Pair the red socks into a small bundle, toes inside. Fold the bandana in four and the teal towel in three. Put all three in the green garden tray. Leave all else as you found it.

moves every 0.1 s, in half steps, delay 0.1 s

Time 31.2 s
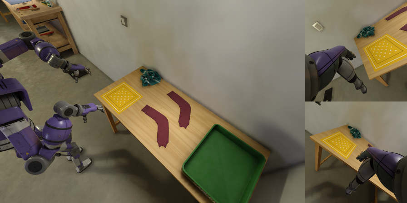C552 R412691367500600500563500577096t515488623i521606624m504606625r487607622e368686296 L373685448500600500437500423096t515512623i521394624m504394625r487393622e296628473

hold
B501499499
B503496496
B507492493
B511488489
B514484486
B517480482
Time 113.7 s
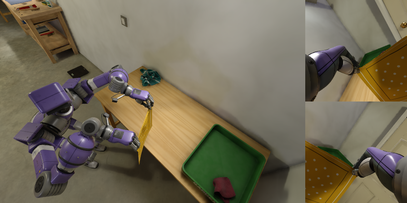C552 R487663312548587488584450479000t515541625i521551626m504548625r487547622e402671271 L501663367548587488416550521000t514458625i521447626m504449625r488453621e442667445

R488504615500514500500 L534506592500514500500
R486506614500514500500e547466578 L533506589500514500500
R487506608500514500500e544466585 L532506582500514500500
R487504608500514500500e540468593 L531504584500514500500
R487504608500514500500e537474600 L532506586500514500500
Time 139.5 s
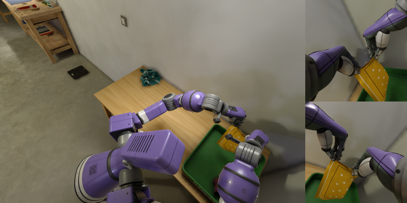C552 R624658321530591529578459547000t515538626i521551626m503550627r487547622e555658237 L617659340543589486410543497000t514461625i522449626m504450625r487453621e535676388

hold
hold
R515520510501486498500 L505520503501486498500
R531540518502470496500 L510540507502470496500
R537558519502464496500 L512556506502466496500
R528558515502470496500 L507560504501470498500
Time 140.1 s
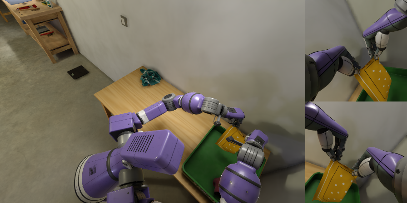C552 R626662323528590533572458555000t515538626i521551626m503550627r487547622e557662238 L617662341545589491411544488000t514461625i522449626m504450625r487453621e535678388

R512564506502476496500 L495564497503476499500
R497566496501482498500 L484568487503482499500
R477568479501490498500e492538449 L470566476e498530508
R457564466502494501500 L455564466500494500500
R439552453 L440552456
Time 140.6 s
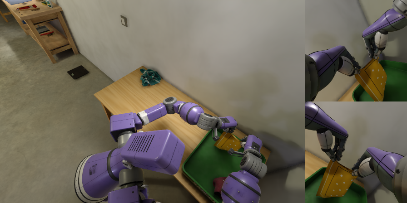C552 R628679323523589539559456568000t515538626i521551626m503550627r487547622e560675234 L616679339548588501416546472000t514461625i522449626m504450625r487453621e536686388

R433542447499500502500 L433542447499500502500
R429538446496500503500 L430538444498500504500
R431534446497500505500e458510429 L431534446497500505500e511508479
R433534447496500507500 L433532447496500507500e511498479
R434534448495500506500 L435534451496500507500e508486484
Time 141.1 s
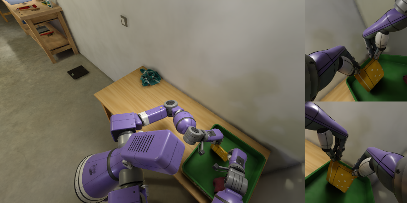C552 R611691310522590538559457568000t515538626i521551626m503550627r487547622e551681213 L598691326547588500416545470000t514461625i522449626m504450625r487453621e538691385

R439536453494500508500 L439536453495500509500e507474481
R442536455494500508500 L441536456495500509500e506466480
R445536458493498510500 L443536457495500511500e505462482
R447536459493498510500 L447536459493500510500e505466478
R450538461493500510500 L450538461493500510500e505468478
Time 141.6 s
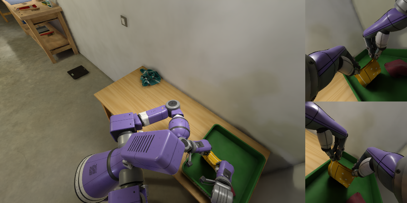C552 R595700297516593534561464570000t515538626i521551626m503550627r487547622e540684199 L582700313541591496413538468000t514461625i522449626m504450625r487453621e540685381

R450540461493500510500 L450540461493502510500e504468475
R450538461493500510500 L450538461495502511500e505468473
R455538466492500512500 L455536466492500512500e503468472
R482532486486500518500 L482530486489500517500e495476502
R512522508482500522500 L511522510484500523500e485490537
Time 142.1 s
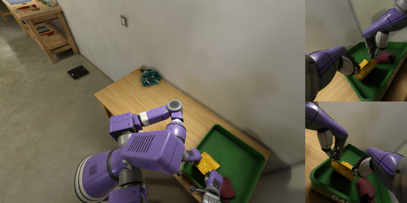C552 R582710287508596528564473572000t515538626i521551626m503550627r487547622e530687190 L569710303533594490410528467000t514461625i522449626m504450625r487453621e541677374

R528518524480500526500 L528520524479500528500e482512556
R532520525479500528500 L534520526479500528500
R534518526480500526500 L534516526480500526500
R537514528481500524500 L537514528481500524500
R540516532481500524500 L540518532480500526500
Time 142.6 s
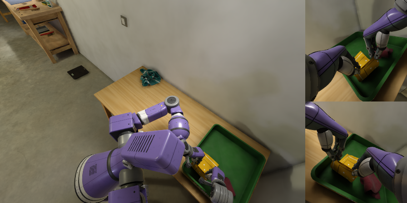C552 R587716291486598511567501574000t515538626i521551626m503550627r487547622e544683202 L574716307512596474407502464000t514461625i522448626m504450625r487453621e537680385

R539516529482500522500 L538516531481500524500
R526510520488500514500 L526510520488500514500
Le497514505
hold
hold
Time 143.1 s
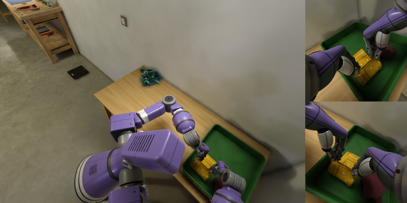C552 R594719296471596499565521573000t515538626i521551626m503550627r487547622e554681216 L581719312497592462408482465000t514461625i522448626m504450625r487453621e534687392

hold
L500500500498500499500
hold
hold
R499500502
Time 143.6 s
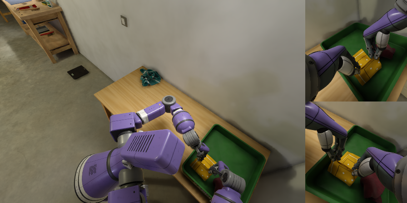C552 R593719296471596499565520573000t515538626i521551626m503550627r487547622e553681216 L581719312497592461408483465000t514461625i522448626m504450625r487453621e534687392

hold
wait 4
R520512510495500506500 L517512511496500507500
R540522523491500513500 L535522520491500513500
R552530531486500518500 L544530525487500516500
R548528529487500516500 L542528524487500516500
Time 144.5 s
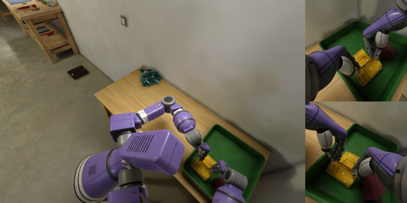C552 R597721298467594496564526572000t515538626i521551626m503550627r487547622e557681222 L584721314493591459409477466000t514461625i522448626m504450625r487453621e534690393

R543528526488500514500 L538530522488500514500
R539530525489500512500 L536530523489500512500
R536534525490500511500 L533534524491500513500
R533536524490500511500 L531536523492500512500
R530538520493500510500 L528536519493500510500
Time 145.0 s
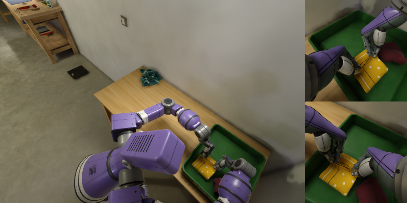C552 R608728305455588486560541569000t515538626i521551626m503550627r487547622e564684243 L593729320481584450413462469000t514461625i522448626m504450625r487453621e533696393

R527536518495500506500 L524536519495498506500
R523536516496500503500 L520534517496500503500
R520530515 L518532514499500502500
R512520508 L512520508
hold
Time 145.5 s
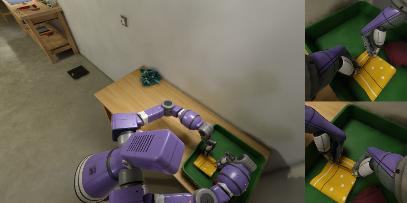C552 R614738310450585482557548567000t515538626i521551626m503550627r487547622e565688260 L599738324477581446415456471000t514461625i522448626m504450625r487453621e533701393

L500500500
R500498500
hold
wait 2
L498500499
hold
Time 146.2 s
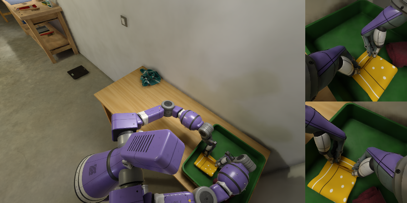C552 R614738310450585482557548567000t515538626i521551626m503550627r487547622e565689261 L600738325477581446415456471000t514461625i522448626m504450625r487453621e533702392

hold
hold
Rt501511497i499495499m501497498r500501500 L500498500t501491497i499505498m500502499r500499501
R502498501t501503498i500505501m500504499r500508500 Lt501499498i499496500m500495500r500492501
R502498501501500498500t500494499i500510500m500512500r500512501 L502498501501500498500t501507499i499490500m500488500r500485500
Rt500490499i500511499m500512500r500515500 Lt501509500i500487501r500487500
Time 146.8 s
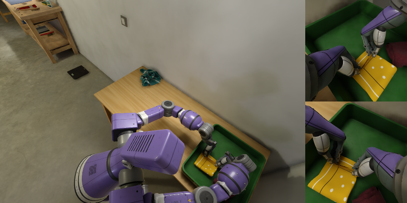C552 R615738310450585482557548567000t515539625i521554627m504552626r487551622e565689261 L600738325477581446415456470000t514462625i521448626m504448625r487449622e533702393

R500498500501500498500t500489500i500510499m500511499 L502498501501500498500t500510500i500488499m500490500r500492499
Rt500494500i500505499r500507499 L500498500501500498500t500505500i500493499r500494500
R502498501501500498500t500498500m500502499r500503500 L500498500501500498500i500498499
L502498501501500498500
R502498501503500499500 L502498501501500498500
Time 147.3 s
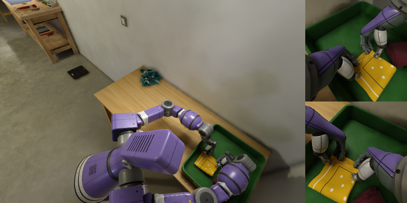C552 R615738311452586483558546567020t515529624i521564625m504565625r487565622e565689260 L600738325478582447414458470020t515470624i521436625m504436625r487435622e533702393

R502498501505500496500 L502498501505500496500
R507500504510500485500e500496455 L504498505512500486500e499488506
R510500507517500475500e497498431 L510498507519500476500
R511496510524500470500e496504424 L513496509522500471500
R512490511527500469500 L515492510524500467500
